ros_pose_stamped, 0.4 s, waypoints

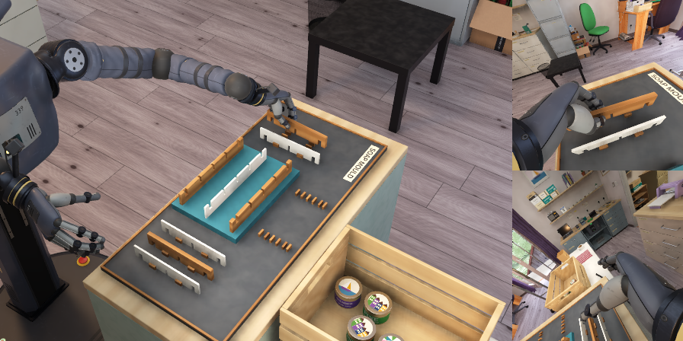R 517 -138 325, 63 66 -41, 71 -71 -6, 96, tips 15 -12 123, 21 106 124, 4 106 125, -13 107 122, -28 104 102. L 559 575 77, 43 4 -90, -3 -100 -6, 5, tips 15 -35 124, 24 -55 126, 6 -56 125, -10 -41 58, -22 -41 53. Camera 1234 -667 1273, -38 60 -70, 85 53 -1
right_pose: {position: {x: 0.5167, y: -0.1382, z: 0.3251}, orientation: {x: -0.780, y: -0.307, z: -0.494, w: 0.230}}
right_gripper: {position: 0.0960}
right_thumb: {thumb_x: 0.0149, thumb_y: -0.0120, thumb_z: 0.1231}
right_index: {index_x: 0.0211, index_y: 0.1056, index_z: 0.1242}
right_middle: {middle_x: 0.0039, middle_y: 0.1063, middle_z: 0.1253}
right_ring: {ring_x: -0.0126, ring_y: 0.1067, ring_z: 0.1216}
right_little: {little_x: -0.0282, little_y: 0.1043, little_z: 0.1022}
left_pose: {position: {x: 0.5587, y: 0.5755, z: 0.0775}, orientation: {x: -0.975, y: 0.024, z: -0.221, w: 0.026}}
left_gripper: {position: 0.0055}
left_thumb: {thumb_x: 0.0151, thumb_y: -0.0347, thumb_z: 0.1240}
left_index: {index_x: 0.0239, index_y: -0.0547, index_z: 0.1257}
left_middle: {middle_x: 0.0065, middle_y: -0.0556, middle_z: 0.1248}
left_ring: {ring_x: -0.0097, ring_y: -0.0408, ring_z: 0.0579}
left_little: {little_x: -0.0215, little_y: -0.0405, little_z: 0.0527}

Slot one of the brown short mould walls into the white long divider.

right_pose: {position: {x: 0.5166, y: -0.1387, z: 0.3247}, orientation: {x: -0.781, y: -0.307, z: -0.494, w: 0.230}}
left_pose: {position: {x: 0.5405, y: 0.4931, z: 0.1138}, orientation: {x: -0.975, y: 0.024, z: -0.220, w: 0.025}}
left_gripper: {position: 0.0000}
left_thumb: {thumb_x: 0.0172, thumb_y: -0.0509, thumb_z: 0.1182}
left_index: {index_x: 0.0219, index_y: -0.0457, index_z: 0.1227}
left_middle: {middle_x: 0.0054, middle_y: -0.0490, middle_z: 0.1221}
left_ring: {ring_x: -0.0107, ring_y: -0.0422, ring_z: 0.0559}
left_little: {little_x: -0.0213, little_y: -0.0409, little_z: 0.0513}
